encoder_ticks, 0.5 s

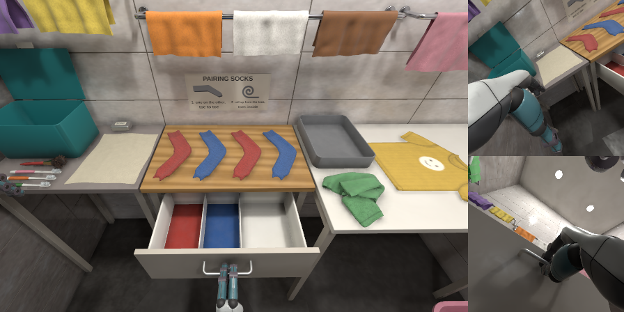R joints 31 27 -78 98 -116 -89 112, 449 16 756, 100 -1 -4, 4 0 100, 0, tips 21 50 152, 32 61 153, 7 61 151. L joints 3 52 44 123 63 -82 4, 495 582 974, 0 0 -100, -100 0 0, 119, tips 21 14 152, 30 -130 154, 6 -130 154. Torso joints 453. Base. Head 0 42. Camera 215 0 1416, 74 0 -67, 0 -100 0
2398,2357,1165,3162,724,1035,3326,0,21,50,152,32,61,153,7,61,151,2077,2644,2544,3446,2765,1114,2098,119,21,14,152,30,-130,154,6,-130,154,453,0,0,2048,2048,2525

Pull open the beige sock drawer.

2386,2359,1159,3173,713,1030,3316,0,25,75,141,29,45,146,7,59,150,2076,2642,2546,3447,2766,1113,2097,119,21,13,152,30,-130,154,6,-130,154,453,0,0,2048,2048,2525
